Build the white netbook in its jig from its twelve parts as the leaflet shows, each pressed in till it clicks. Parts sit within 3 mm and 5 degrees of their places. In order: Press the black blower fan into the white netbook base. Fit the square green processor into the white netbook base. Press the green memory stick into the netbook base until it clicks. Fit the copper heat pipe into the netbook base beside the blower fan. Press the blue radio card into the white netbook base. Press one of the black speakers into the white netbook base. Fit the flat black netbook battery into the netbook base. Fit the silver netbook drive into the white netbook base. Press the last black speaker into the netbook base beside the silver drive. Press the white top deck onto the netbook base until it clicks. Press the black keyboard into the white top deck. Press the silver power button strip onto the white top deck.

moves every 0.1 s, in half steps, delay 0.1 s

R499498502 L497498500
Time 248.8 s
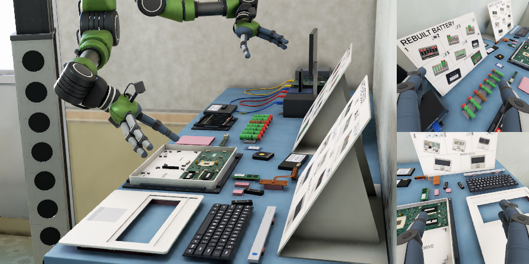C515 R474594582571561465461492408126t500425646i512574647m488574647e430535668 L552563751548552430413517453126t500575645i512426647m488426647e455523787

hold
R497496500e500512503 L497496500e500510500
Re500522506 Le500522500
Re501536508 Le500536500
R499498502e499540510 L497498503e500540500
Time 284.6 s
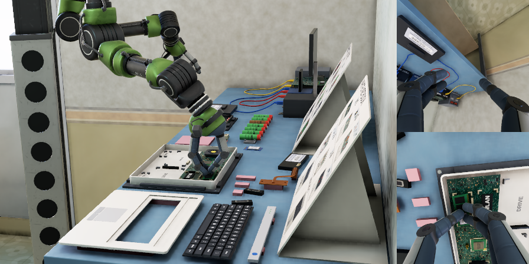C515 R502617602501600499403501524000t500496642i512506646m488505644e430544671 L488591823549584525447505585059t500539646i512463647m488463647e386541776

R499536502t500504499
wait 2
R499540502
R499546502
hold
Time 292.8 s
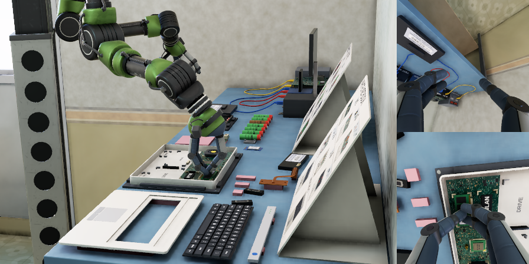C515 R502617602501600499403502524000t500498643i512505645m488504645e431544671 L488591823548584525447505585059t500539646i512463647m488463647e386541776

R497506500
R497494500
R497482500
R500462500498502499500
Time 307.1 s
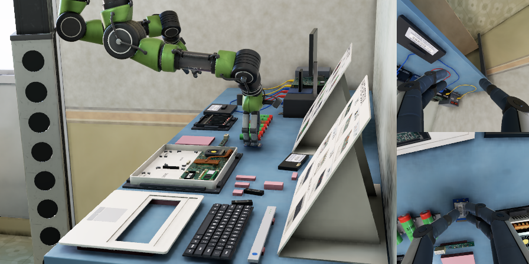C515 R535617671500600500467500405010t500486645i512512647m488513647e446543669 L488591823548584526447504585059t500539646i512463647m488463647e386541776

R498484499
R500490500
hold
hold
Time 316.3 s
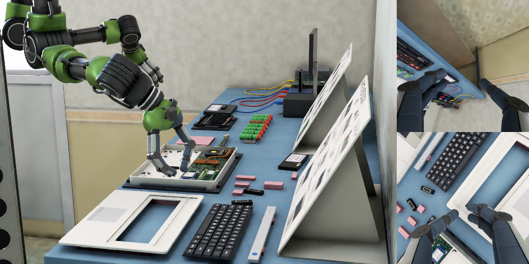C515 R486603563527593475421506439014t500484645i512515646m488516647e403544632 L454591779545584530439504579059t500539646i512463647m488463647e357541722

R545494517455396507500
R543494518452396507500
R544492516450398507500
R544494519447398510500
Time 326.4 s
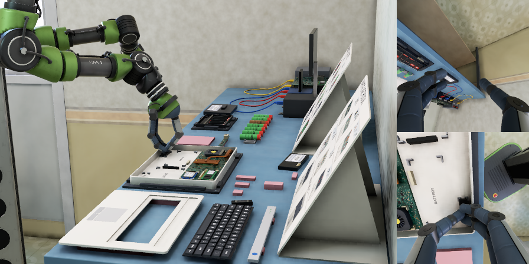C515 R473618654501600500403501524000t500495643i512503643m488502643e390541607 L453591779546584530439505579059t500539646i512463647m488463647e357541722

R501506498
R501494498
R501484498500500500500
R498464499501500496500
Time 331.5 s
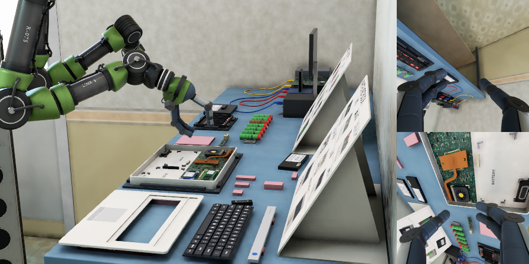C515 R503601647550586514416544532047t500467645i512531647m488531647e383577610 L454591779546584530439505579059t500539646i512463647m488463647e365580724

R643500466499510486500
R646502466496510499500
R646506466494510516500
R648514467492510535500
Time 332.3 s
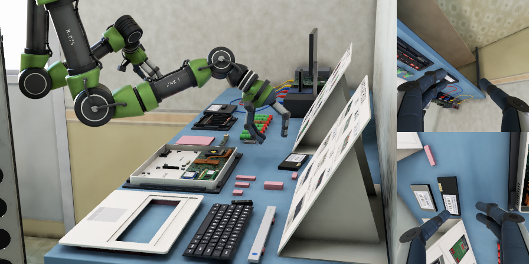C515 R551607637521598503410518539047t500467645i512531647m488531647e440577628 L454591779545584530439504579059t500539646i512463647m488463647e365580724

R568528484494502545500
R537526490497502526500
R512522495
R501514498
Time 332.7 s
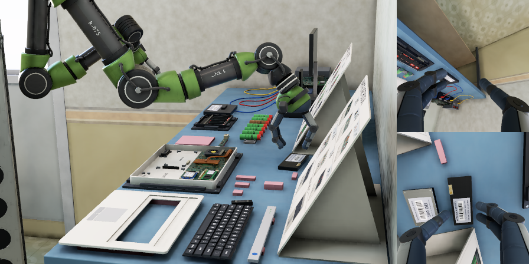C515 R559612634500600500408500539047t500467645i512531647m488531647e458568630 L454591779545584530439504579059t500539646i512463647m488463647e365580724

R500508500
hold
hold
hold
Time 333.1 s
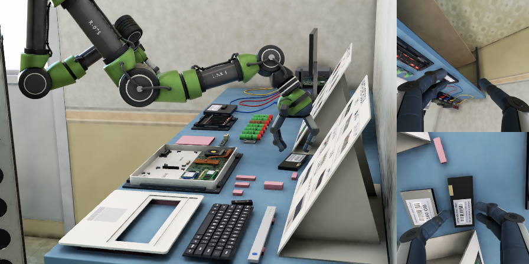C515 R560613634500600500408500540047t500467645i512531647m488531647e459568630 L454591779545584530439504579059t500539646i512463647m488463647e365580724

hold
hold
hold
R496498499
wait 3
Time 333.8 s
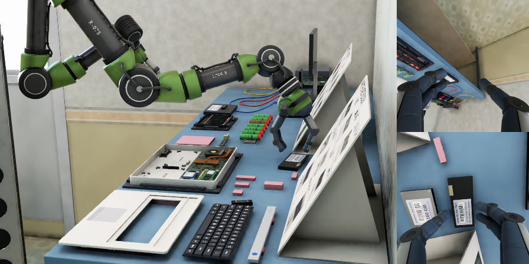C515 R559613634500600500408500540047t500467645i512531647m488531647e458568630 L454591779545584530439504579059t500539646i512463647m488463647e365580724

R498512499
R498524499500502500500
R497532497
R497530497t500504500i500496500m500496500
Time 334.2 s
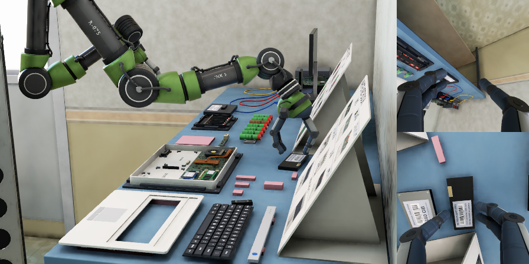C515 R559616634500600500408500540047t500467645i512531647m488531647e458569630 L454591779545584530439504579059t500539646i512463647m488463647e365580724

R498522499t500505500i500495500m500495500
Rt500505500i500495500m500495500
Rt500505500i500495500m500495500
R497500500t500502500i500498500m500499500
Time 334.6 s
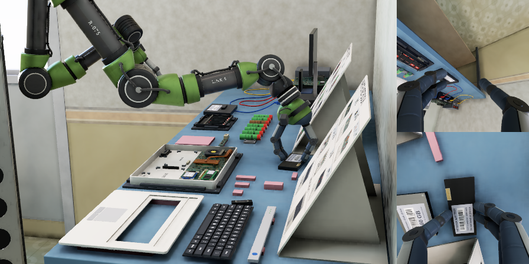C515 R559619634500600500409500540037t500473645i512527647m488527647e458569629 L454591779545584530439504579059t500539646i512463647m488463647e365580724

R497500500t500506499i500495499m500495499
Rt500512496i500490497m500490497
Rt500516494i500487496m500487496
R498498499
R498482499
R498466499
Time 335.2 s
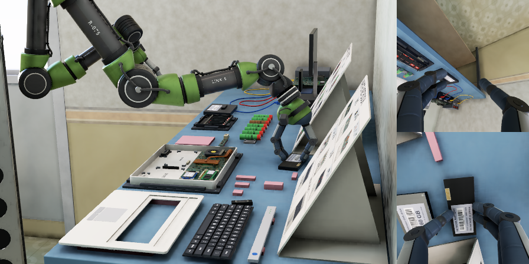C515 R559619634499600500409500540034t500474645i512525646m488525646e458569629 L454591779545584530439504579059t500539646i512463647m488463647e365580724

R499456502t500516495
R499458502
R499468502
R498478499
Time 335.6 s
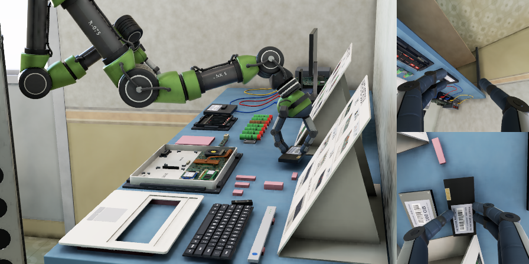C515 R559613634500600500409500540034t500474645i512525646m488525646e458568630 L454591779545584530439504579059t500539646i512463647m488463647e365580724

hold
R498494499
hold
hold
R480482502
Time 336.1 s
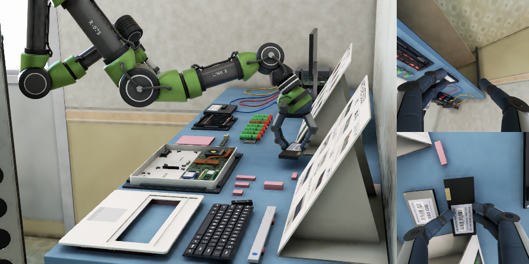C515 R559612634500600500409500540034t500474645i512525646m488525646e458568630 L454591779545584530439504579059t500539646i512463647m488463647e365580724

R459468505500498500500
R419468510500494500500
R386478514500492500500
R361492516500490500500
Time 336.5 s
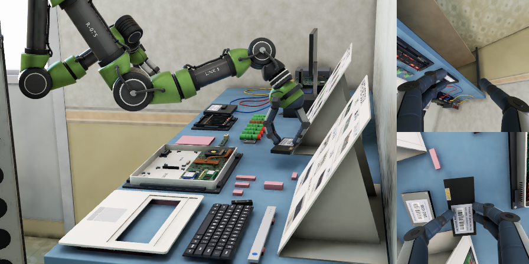C515 R549608635500600500408500538034t500474645i512525646m488525646e450573629 L454591779545584530439504579059t500539646i512463647m488463647e365580724

R354496518500490500500
R352498517500490500500
R351500518500490500500
R351500516499492502500
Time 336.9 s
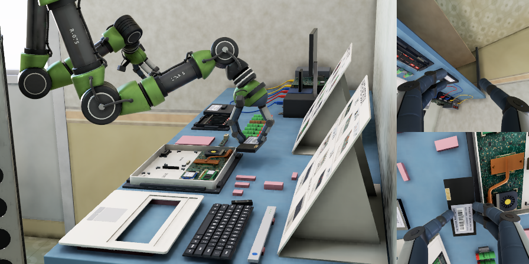C515 R525607638501600500406501533034t500474645i512525646m488525646e428580627 L454591779545584530439504579059t500539646i512463647m488463647e365580724

R350500517500492503500
R351498516500492503500
R352500517502490501500
R362502515500490500500
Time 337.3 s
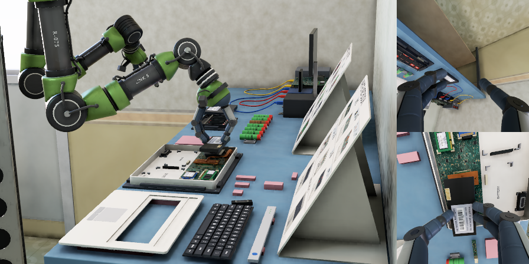C515 R501607641501600499404501528034t500474645i512525646m488525646e406582622 L454591779545584530439504579059t500539646i512463647m488463647e365580724

R379508513500492500500
R414514509499494502500
R446520505
R475518502
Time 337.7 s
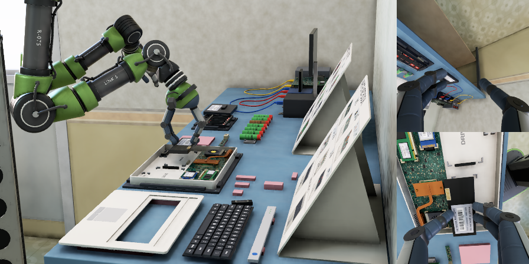C515 R484609643501600499403501524034t500474645i512525646m488525646e392579615 L454591779546584530439505579059t500539646i512463647m488463647e365580724

R489514501
R497508500
hold
hold
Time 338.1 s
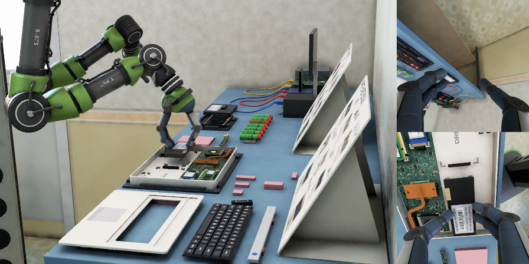C515 R483611643500600499403500524034t500474645i512525646m488525646e390579614 L454591779545584530439504579059t500539646i512463647m488463647e365580724

hold
R498508499502500501500
R498518499
R498524499
R498526499
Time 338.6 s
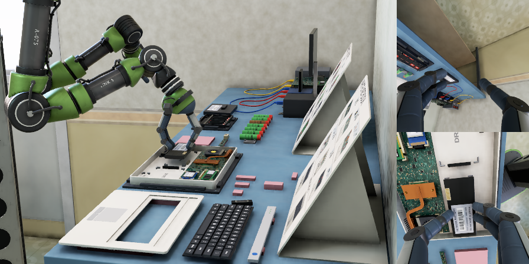C515 R483613643499600500403500524034t500474645i512525646m488525646e390579614 L454591779545584530439504579059t500539646i512463647m488463647e365580724

R498524499
R498522499501500498500
R497520500
R497524500
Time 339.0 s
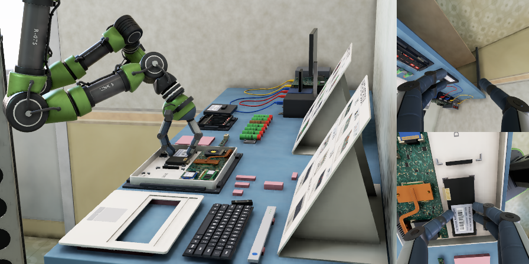C515 R483617643500600500403500524034t500474645i512525646m488525646e389579614 L454591779546584530439505579059t500539646i512463647m488463647e365580724

R497530500
R497534500
R497534500
hold
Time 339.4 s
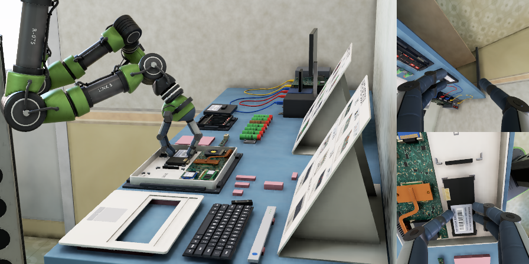C515 R483617643501600500403501524034t500474645i512525645m488525645e389578613 L454591779546584530439505579059t500539646i512463647m488463647e365580724

R498534499
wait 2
R498518499
R498506499m500488498
R498502499t500512497i500491499m500492499
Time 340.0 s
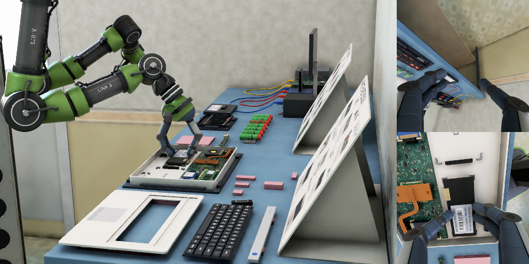C515 R483617643501600500403501524034t500474645i512525645m488525645e389579614 L454591779546584530439505579059t500539646i512463647m488463647e365580724

R497500500t500503500i500498501m500498501
R497492500t500497501i500503501m500503501
R497482500t500496501i500504501m500504501
R503460500500500497500t500495501i500505501
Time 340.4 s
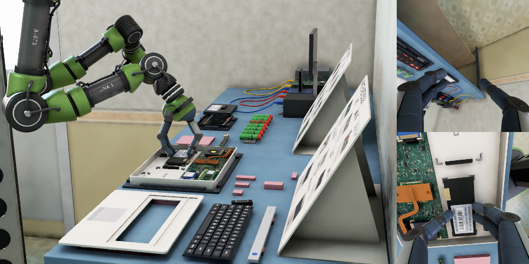C515 R483617643500600500403500524035t500473645i512526646m488526646e389579614 L454591779545584530439504579059t500539646i512463647m488463647e365581724

R515440497502500491500t500496500i500504500m500504500
R550436490506502471500t500489500i500511500m500511500
R589444481508506450500t500489500i500511500m500511500
R620460476510506435500
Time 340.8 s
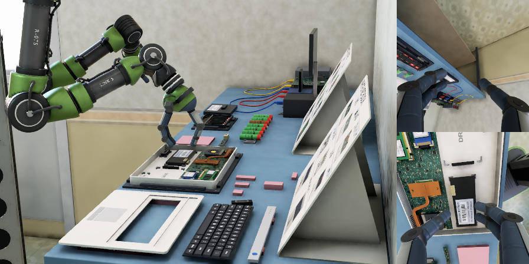C515 R488608642508600502403507525051t500465646i512533647m488533647e390579615 L454591779546584530439505579059t500539646i512463647m488463647e365580724

R635470473510508430500t500496500
R644478472509508434500
R648484473508508441500
R651488473506506455500
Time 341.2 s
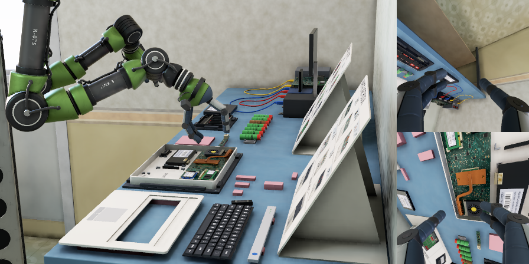C515 R511603638544590506414540530064t500459646i512540647m488539647e392580618 L454591779546584530439505579059t500539646i512463647m488463647e365580724

R651494473503506469500
R654498473500508484500
R654502473500508500500
R657506472499508520500
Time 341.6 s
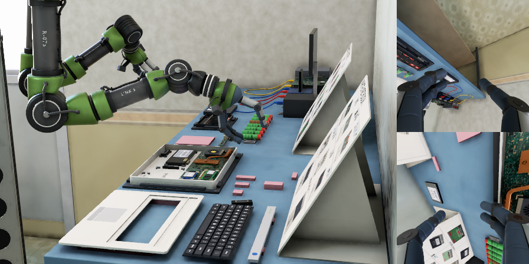C515 R537602634558581506423553534064t500459646i512540647m488539647e410582623 L454591779546584530439505579059t500539646i512463647m488463647e365580724

R657512472498508537500
R654516475496506554500
R648518476497506566500
R629518478497504566500
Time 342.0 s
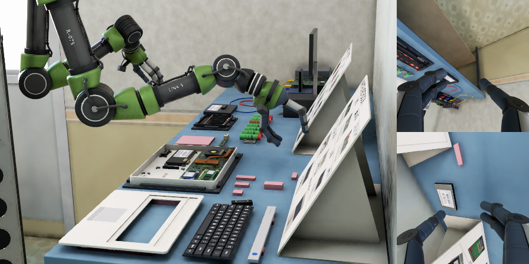C515 R562605629539592502414536537064t500459646i512540647m488539647e446575626 L454591779545584530439504579059t500539646i512463647m488463647e365580724

R608520481497504560500
R583522486497504550500
R555524491500504534500
R529526493499502520500
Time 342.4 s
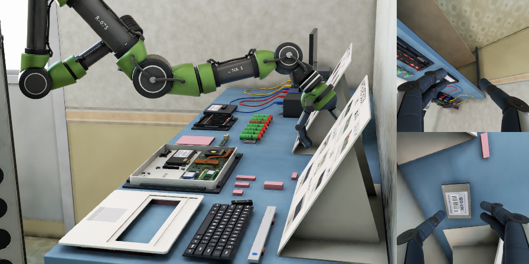C515 R580609626506600500408506539064t500459646i512540647m488539647e476555627 L454591779545584530439504579059t500539646i512463647m488463647e365580724

R511524496
R503516500
R500508500500500500500
hold
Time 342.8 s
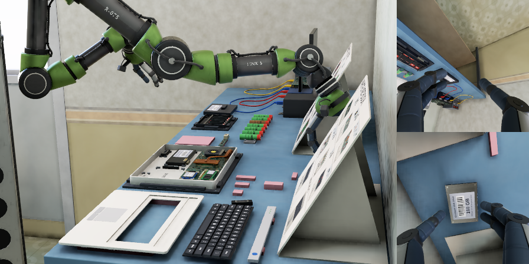C515 R583613625500600500408500540064t500459646i512540647m488539647e480551627 L454591779546584530439504579059t500539646i512463647m488463647e365580724

hold
R497498500
hold
hold
R497508500
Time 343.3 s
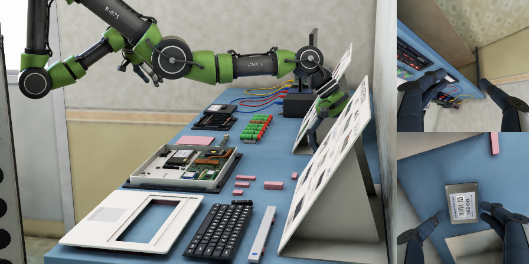C515 R583613626500600500408500540064t500459646i512540647m488539647e480551627 L454591779545584530439504579059t500539646i512463647m488463647e365580724

R497522500
R496532502
R497534500t500502500i500498500m500498500
R497526500t500505500i500495500m500495500
